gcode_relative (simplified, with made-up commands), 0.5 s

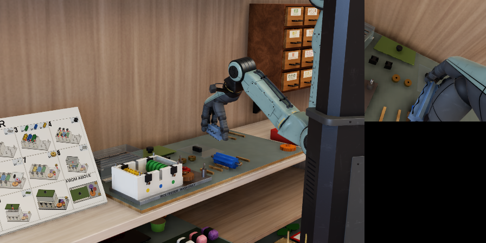R 453 212 145, 1 1 -100, 97 26 1, 115, tips 20 -16 146, 27 119 151, 5 133 148, -16 120 145. Base. Camera -1117 628 579, 95 -18 -24, -19 -98 1

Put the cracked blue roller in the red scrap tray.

G91 G1 X65.8 Y-98.5 Z-1.9 A-0.1 B-0.1 C-8.7 S108.6
